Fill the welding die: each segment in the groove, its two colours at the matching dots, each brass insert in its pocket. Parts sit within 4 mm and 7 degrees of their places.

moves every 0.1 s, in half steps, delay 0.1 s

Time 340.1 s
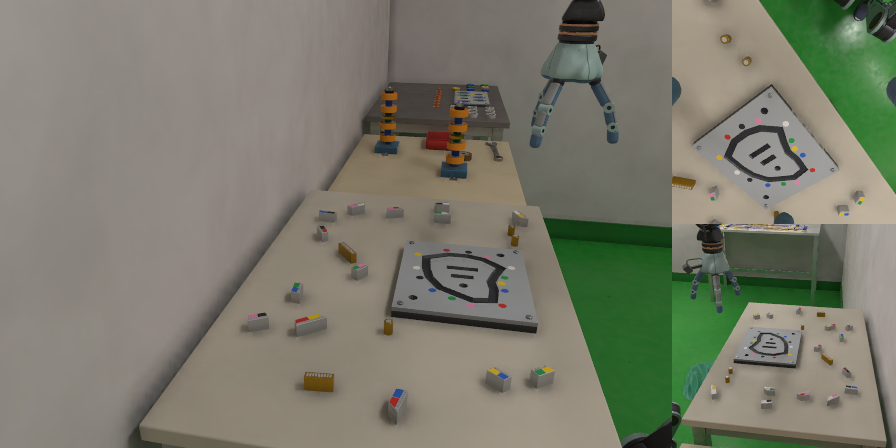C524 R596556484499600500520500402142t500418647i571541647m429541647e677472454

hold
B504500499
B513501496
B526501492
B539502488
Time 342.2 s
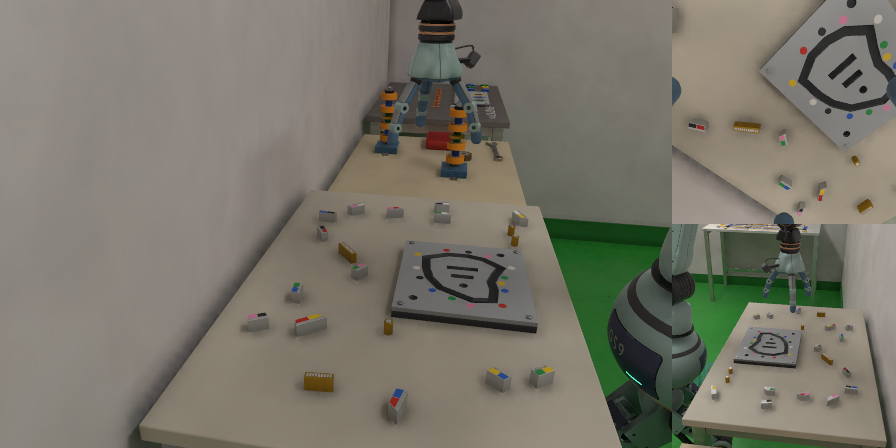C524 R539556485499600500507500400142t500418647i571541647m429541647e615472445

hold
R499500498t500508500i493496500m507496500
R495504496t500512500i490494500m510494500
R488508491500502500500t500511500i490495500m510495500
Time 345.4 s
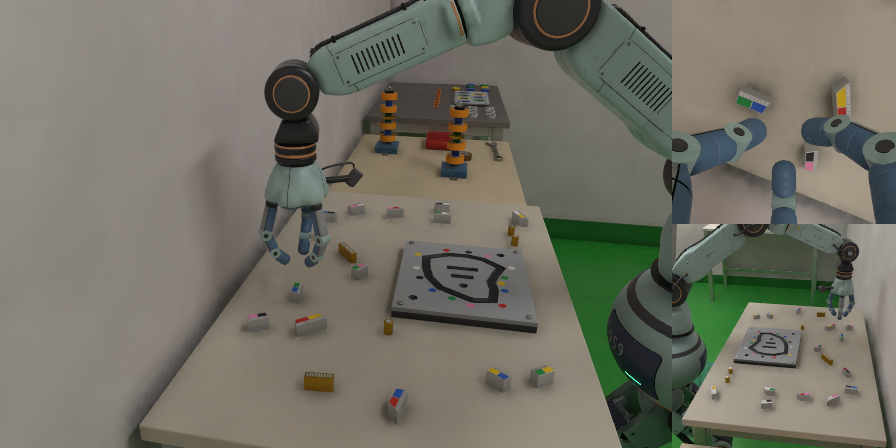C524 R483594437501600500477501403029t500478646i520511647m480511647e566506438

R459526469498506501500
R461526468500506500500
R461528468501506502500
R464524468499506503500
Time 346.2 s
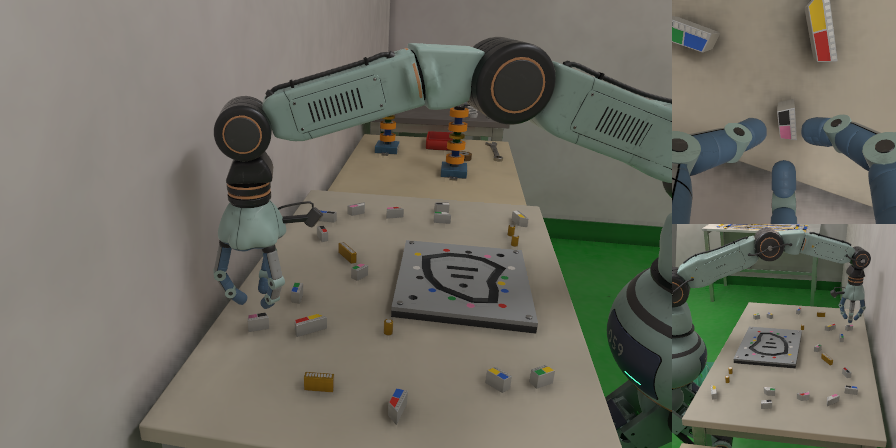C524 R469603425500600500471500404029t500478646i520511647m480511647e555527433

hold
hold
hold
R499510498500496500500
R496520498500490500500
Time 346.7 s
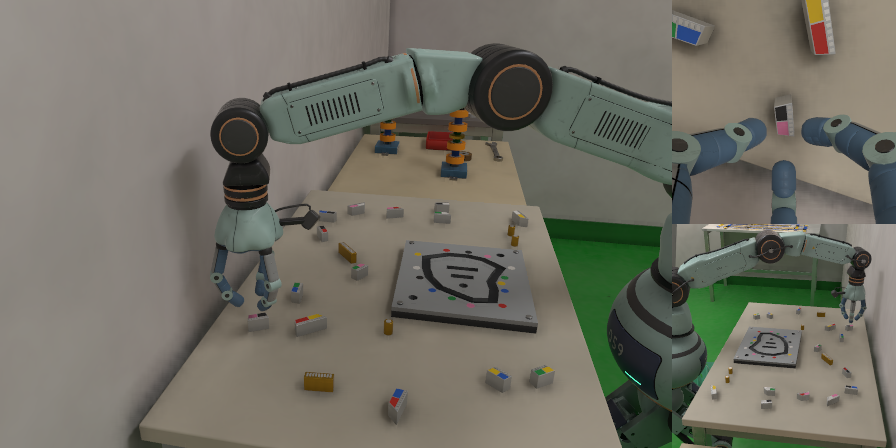C524 R468604425500600500471500404029t500478646i520511647m480511647e554528433

R496530498500488500500
R496534498500490500500
R499532498500494500500
R500524500t500504500i496498500m504498500
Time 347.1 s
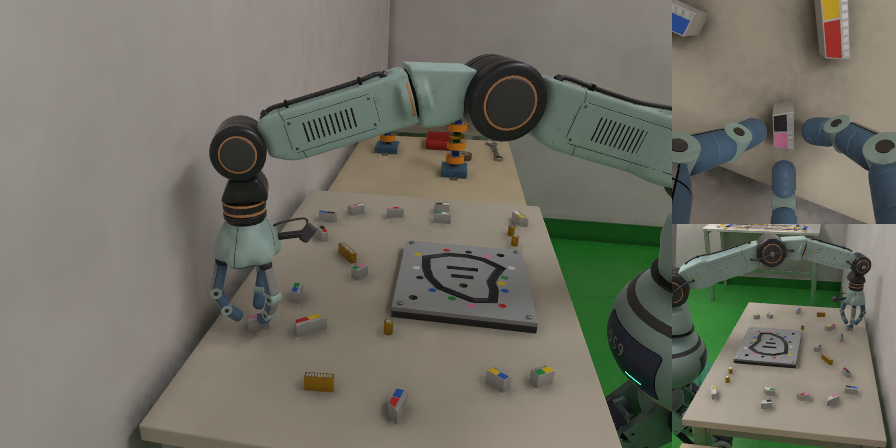C524 R468611424500600500478500402029t500478646i520511647m480511647e553532433

R500510500
Rt500504500i495497500m505497500
R500500500t500504500i495497500m505497500
Rt500504500
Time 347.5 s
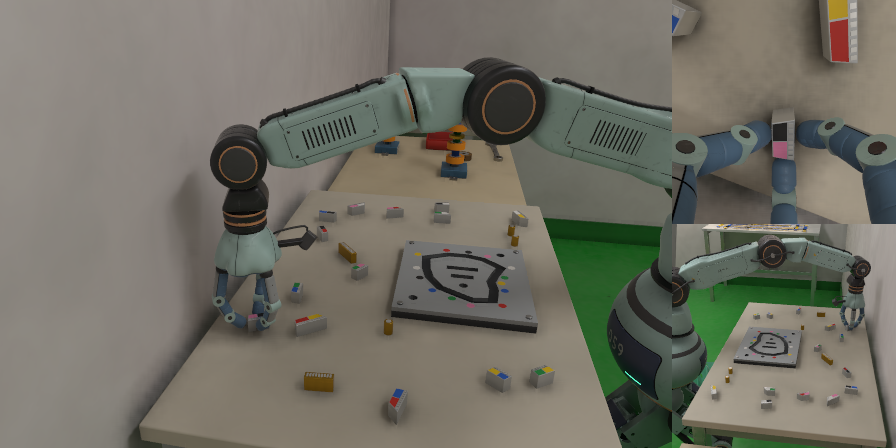C524 R468612424500600500478500402019t500482646i515509647m485509647e553532433

Rt500502499i497498498m503498498
Rt500505497i492495495m507496495
Rt500509495i487493492m512493492
Rt500510495i487493493
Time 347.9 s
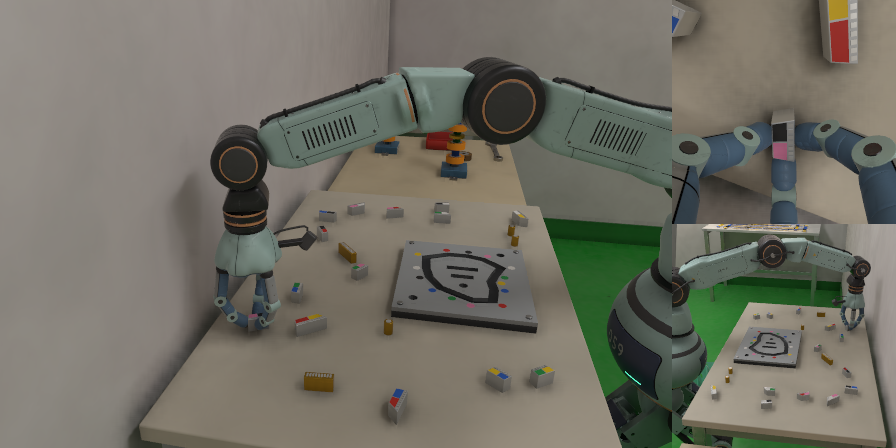C524 R468612424500600500478500402014t500484646i513508646m488507645e553532433

R500494500i488493494m510494495
R500486500i489492494
R500472500
R504460502500504500500
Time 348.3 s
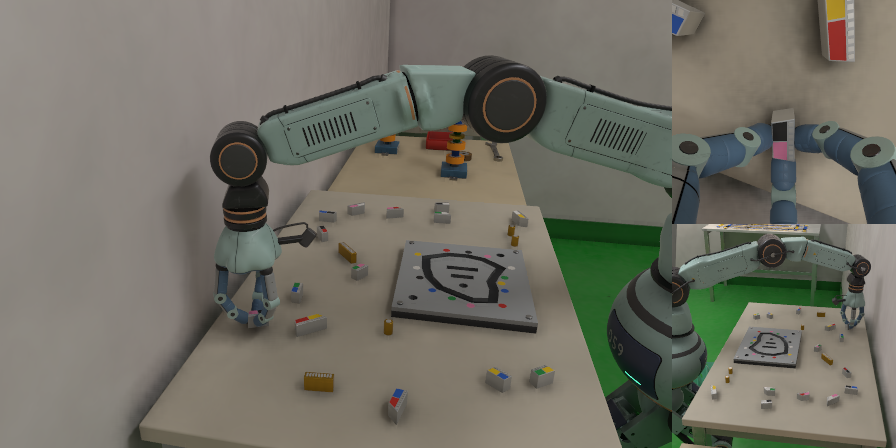C524 R468609424500600500478500402013t500484645i512508646m488506645e553531433

R517454508500518500500
R531454516500534500500
R551466525502558499500
R568482533501578497500
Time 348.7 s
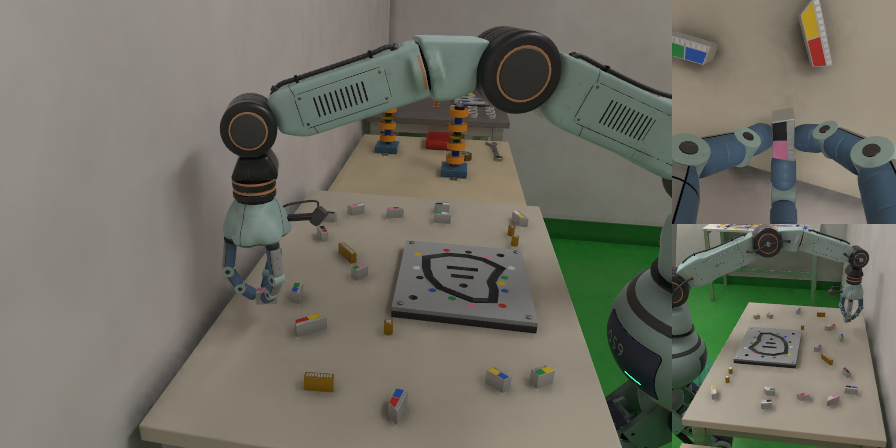C524 R474601428500600500454500411013t500484645i512508646m489506645e559518434

R581492539499592498500
R588496544499600498500i490491494
R591498545501604497500
R588500544501604497500
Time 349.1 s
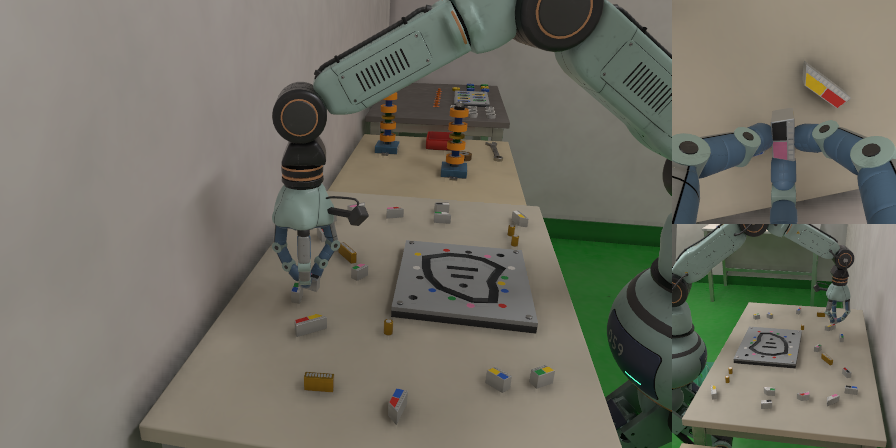C524 R492600437500600499407500463012t500484645i512507646m489506645e571500439

R588500544499604498500
R588500544499602498500
R587500542499602498500i489491493m508496496
R587500542499602498500
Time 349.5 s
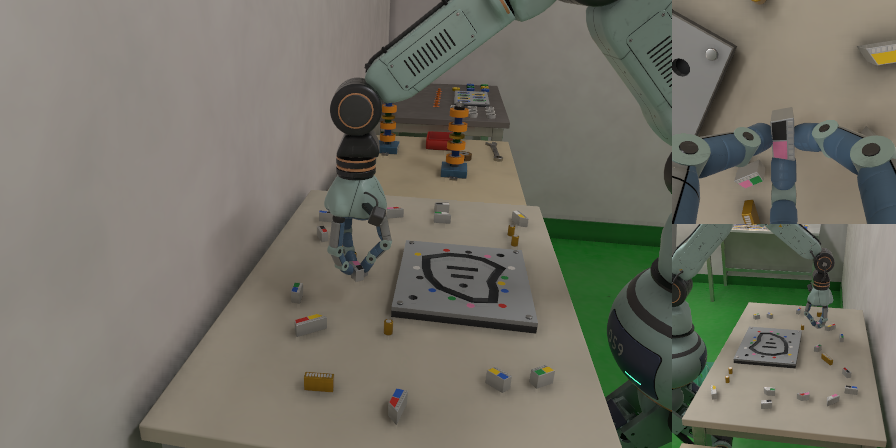C524 R509600445499600498404500530012t500484645i513507646m489506645e580490442

R587500542499602498500
R588500544499604498500
R586498543499600498500
R587498542499602498500
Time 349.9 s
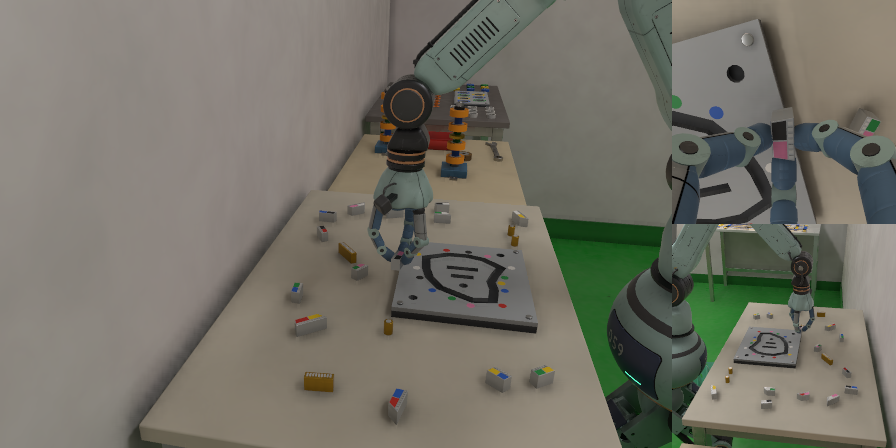C524 R529600456498600497460502591013t500484645i513507646m489506645e596480445

R590500543500604500500
R586500541500600500500
R585500542500600500500
R585502542500600500500
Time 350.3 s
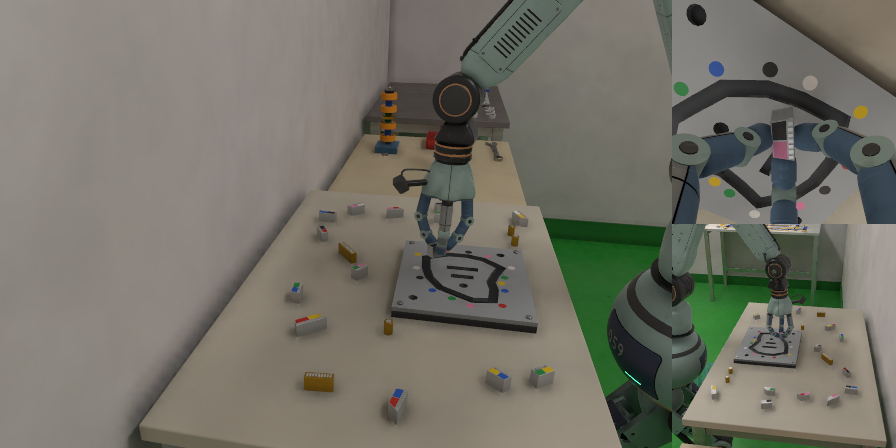C524 R548600465495600499534503594012t500484645i513507646m489506645e608474445

R581506539502596499500
R569508532502582499500
R551510525502562499500
R531510516502540499500
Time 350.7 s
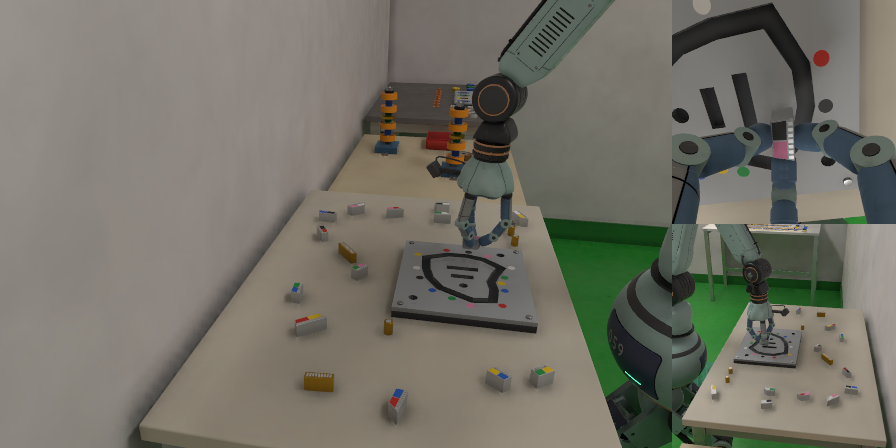C524 R563601473495600502582503557012t500484645i513507646m489506645e615472444

R517508508502520499500t500510496i490490493
R505506504
Rt500510495m507495496
R500500500500500500500
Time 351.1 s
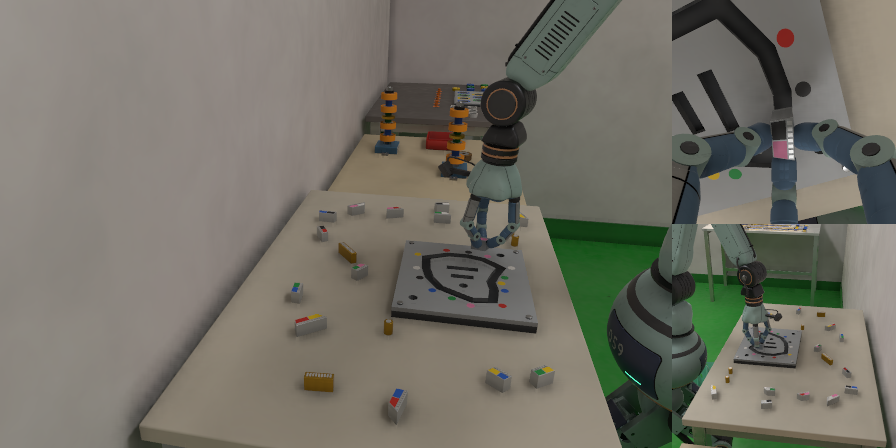C524 R566603474495600503587503549013t500484646i513507646m489506645e615472445

hold
R500500500
hold
hold
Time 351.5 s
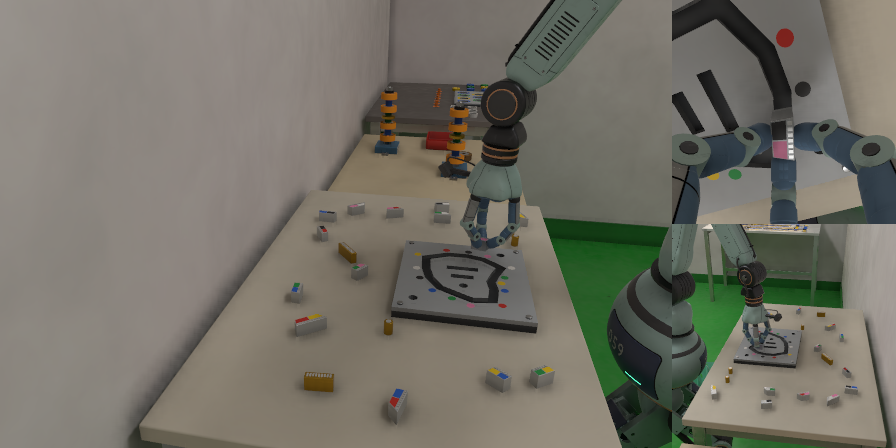C524 R566603474495600503587503549012t500484646i513507646m489506645e615472445

hold
R497502502501500502500m506495497
R495504503502500503500
R495508503502500503500
R497510502502500503500
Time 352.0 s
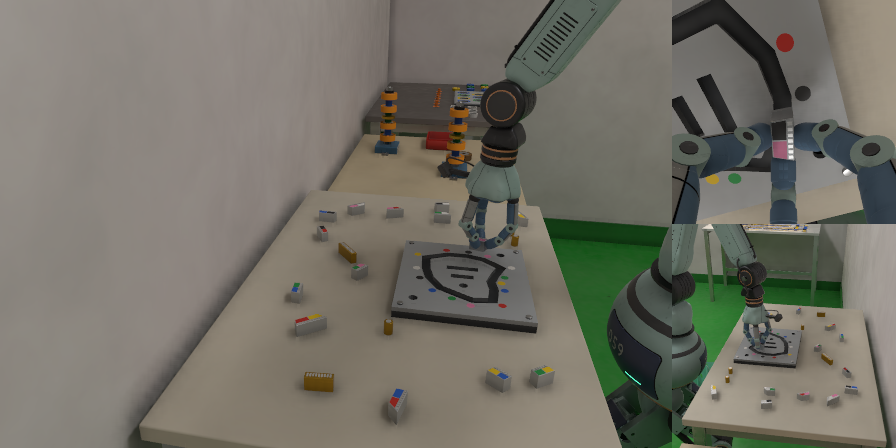C524 R565603475494600503587503549013t500484646i513507646m489506645e615472445

R498510501
R500508500
R502508499
R502508499
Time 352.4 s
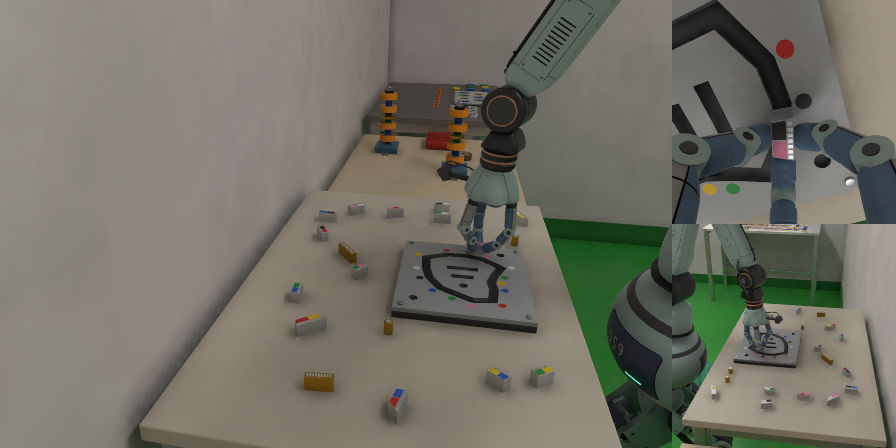C524 R564606475493600504587504549013t500484646i513507646m489506645e613473446

R500508500
R498508501
R500508500
R500508500t501511494i489490492m506496497
